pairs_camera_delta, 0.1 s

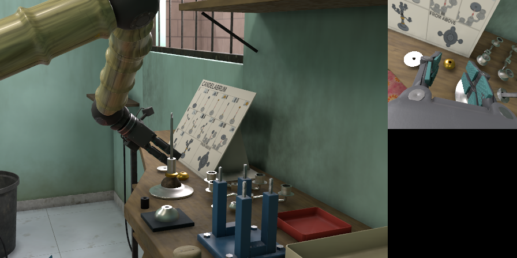R -76 78 1408, 69 57 45, 43 18 -89, 57. Camera 1259, 1 -98 -20

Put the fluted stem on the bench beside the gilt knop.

position x=-30 y=-26 z=-31 rotation rx=-0.3 ry=+4.2 rz=+1.0 grip=-10
